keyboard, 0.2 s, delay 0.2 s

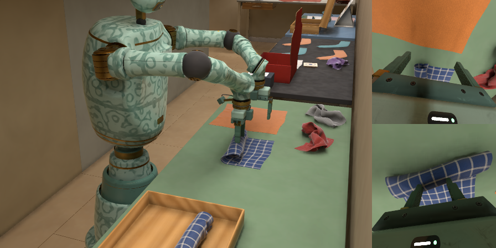R 204 655 1481, 0 100 0, 35 0 94, 59. L 285 630 1655, 0 100 0, 93 0 -37, 110. Base. Camera 1512, 0 38 93, 100 0 0

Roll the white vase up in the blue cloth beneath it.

R> d10 f2 s4
